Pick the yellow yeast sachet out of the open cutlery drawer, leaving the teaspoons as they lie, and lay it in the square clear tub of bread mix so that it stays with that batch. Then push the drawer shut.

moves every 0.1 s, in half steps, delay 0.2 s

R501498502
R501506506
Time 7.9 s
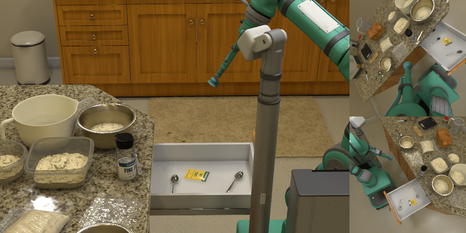C530 R526683604449586495553536577040e620665546

R502518512502500499500
R505538525504502500500
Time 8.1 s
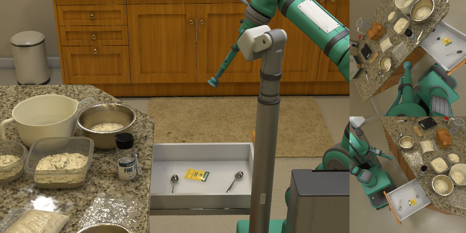C530 R526683604449586495553536577040e620665546

R505558538506502499500
R506576552508502498500
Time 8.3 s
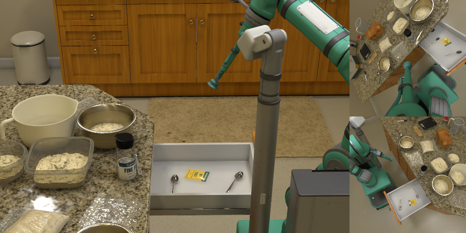C530 R526687607449586496553534578040e620666544

R507588558511502499500
R508590560511504499500
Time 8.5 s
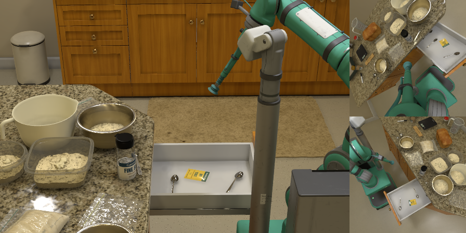C530 R527695612450587499554532578040e619666543

R508590560511504499500
R506592561512504498500
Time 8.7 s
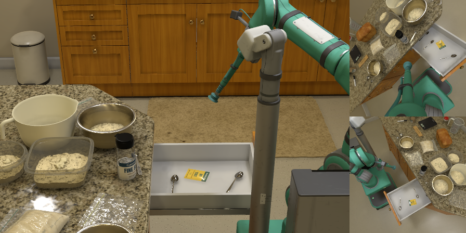C530 R528705618450587503554529579040e618667541

R508592560512504498500
R508590560510504497500
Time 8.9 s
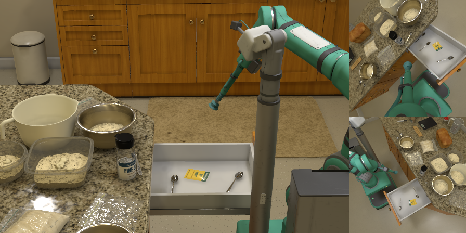C530 R528716625451587507555526579040e617667540

R501498502500500500500
hold
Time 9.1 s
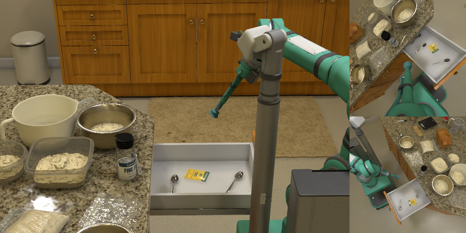C530 R529726631452587510557522579040e615667541

hold
R500504500
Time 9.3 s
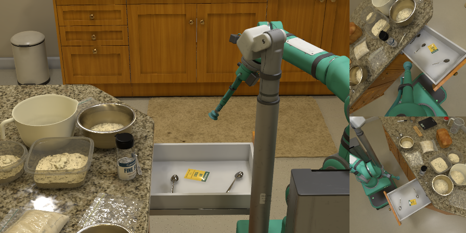C530 R529720628451587509556524579040e616667540

hold
hold
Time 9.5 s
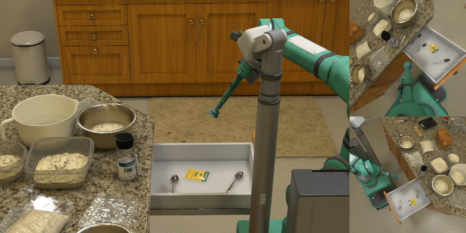C530 R528721628451587509556524579040e616667540

R498500508502500499500
R496504521503502498500
R491514542508502498500
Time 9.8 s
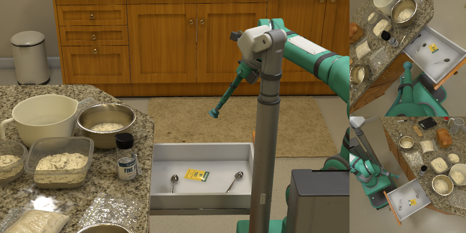C530 R528721628451587509556524579040e616667541

R484524566514504497500
R482538583518504495500
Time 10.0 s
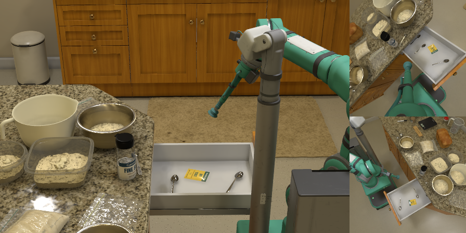C530 R527722633452587512557521580040e615667543

R485552588519506496500
R491566583517506497500
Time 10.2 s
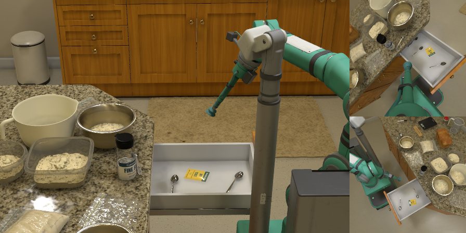C530 R526725639454587516558516580040e612665548

R498578574515504498500
R506588563512504498500
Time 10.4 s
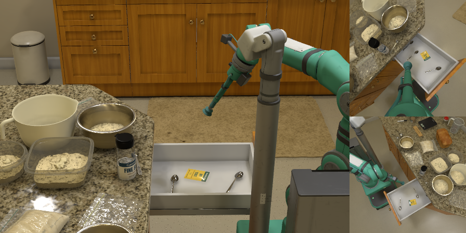C530 R524732649455587522560510580040e610664552

R513594548511504499500
R517598539
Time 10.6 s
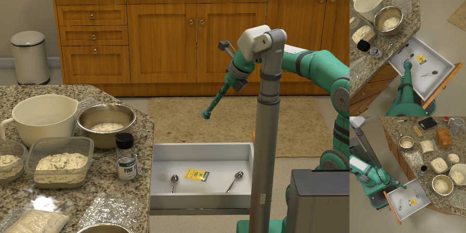C530 R524741656456586527561506579040e607664555

R522602531505500502500
R523604529
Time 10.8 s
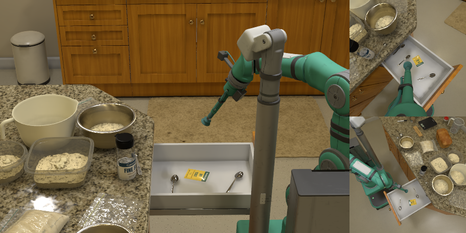C530 R525751661457585530561503579040e604664558

R522602527503502501500
R521598525503502501500
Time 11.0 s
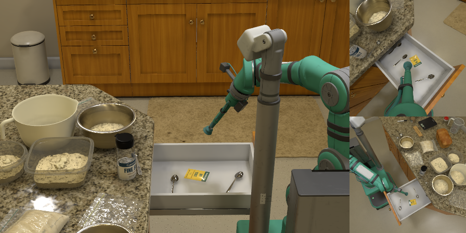C530 R528763664457585530561503579040e601665562

R520590523504502500500
R517570518
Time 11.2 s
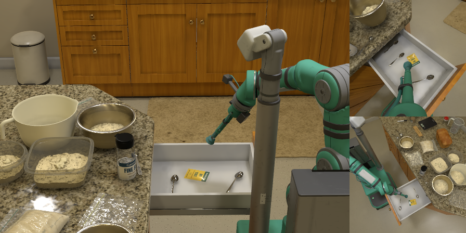C530 R530774667457585531562503579040e599666567

R511546512
R506522506
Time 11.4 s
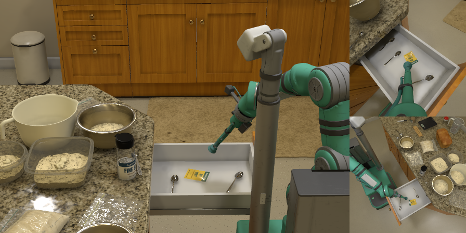C530 R532784670457584532562502579040e596667572

hold
hold
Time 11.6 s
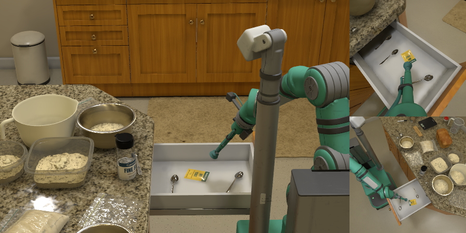C530 R533788671457584532562502579040e596668573

R500498500
hold
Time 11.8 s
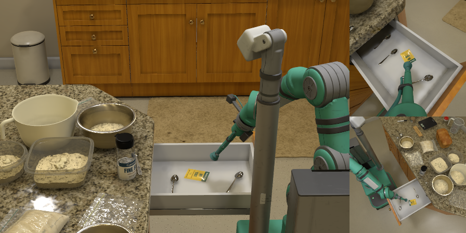C530 R533788671457584533562501578040e596668573

R501500502500500500460
R497504504499500498500
R492510507494500494500
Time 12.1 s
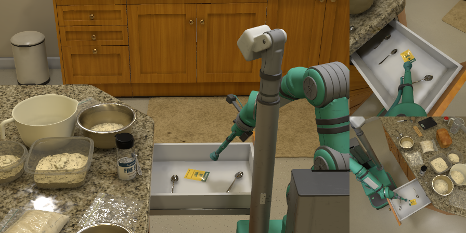C530 R533788671457584533562501578040e596668573

R485520511488500486500e477496549
R479528516485500481500e466502567
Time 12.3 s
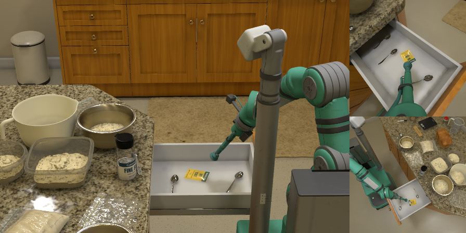C530 R532789671458585532562501578040e595668576

R472536520482500476500e456510577
R471540523481500474500e447520585
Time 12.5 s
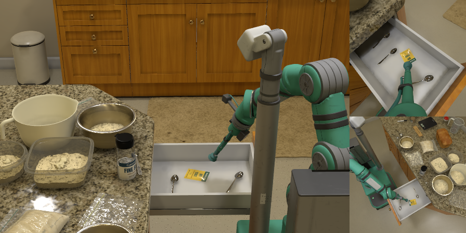C530 R530792673465590526562501578000e591668583

R471540523480500472500e439528584
R471538523481500474500e436534582
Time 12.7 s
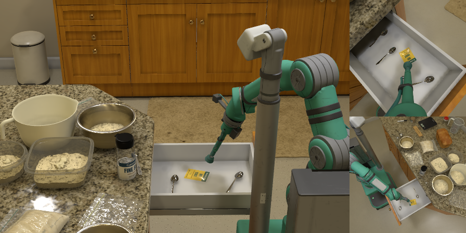C530 R527796675472594521562501578000e585670592

R473538522481500474500
R477538520483500477500
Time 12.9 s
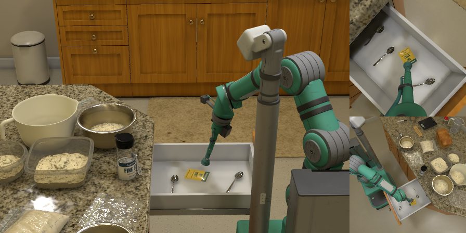C530 R524800677482597513562501578000e578673601

R483538514487500484500
R489536509491500489500
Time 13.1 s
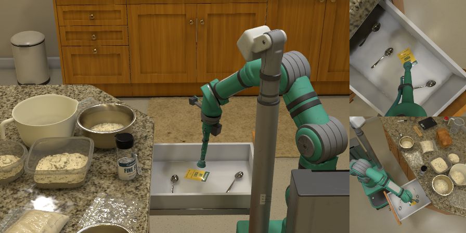C530 R521805680492599506562500578000e571678610

R494534506496500493500
R497534502
